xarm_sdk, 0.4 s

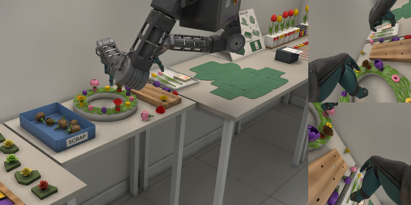R 313 -213 146, -15 -48 -87, 95 -30 0, 47, tips 15 4 125, 15 89 125, 6 44 75, -10 41 66. L 430 19 132, -1 0 -100, -45 89 0, 41, tips 15 -9 124, 15 -85 125, 6 -44 74, -10 -40 66. Base. Camera -508 1560 866, 38 -82 -43, -90 -44 4
right.set_servo_cartesian([313.5, -212.7, 146.1, 179.7, 30.0, 72.3])
right.set_gripper_position(419)
right.move_thumb(15.3, 4.0, 124.6)
right.move_index(15.5, 88.8, 125.4)
right.move_middle(5.9, 43.9, 74.6)
right.move_ring(-9.9, 40.6, 65.8)
left.set_servo_cartesian([429.6, 19.5, 132.5, 179.8, -0.4, -153.2])
left.set_gripper_position(362)
left.move_thumb(14.9, -8.6, 124.4)
left.move_index(15.1, -84.9, 125.4)
left.move_middle(6.3, -44.0, 73.8)
left.move_ring(-9.8, -40.2, 65.8)
base.move(0.0, 0.0, 0.0)

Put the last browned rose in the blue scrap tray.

right.set_servo_cartesian([313.7, -213.1, 146.0, 179.7, 30.0, 72.4])
right.move_thumb(15.2, 4.1, 124.6)
right.move_index(15.5, 89.0, 125.4)
right.move_middle(6.0, 43.9, 74.7)
left.set_servo_cartesian([436.0, -59.8, 122.0, 180.0, -0.1, -141.4])
left.set_gripper_position(366)
left.move_thumb(15.0, -8.0, 124.3)
left.move_index(15.1, -85.1, 125.5)
left.move_middle(6.3, -44.0, 73.9)
left.move_ring(-9.8, -40.2, 65.9)
base.move(-0.1, 0.0, 0.0)
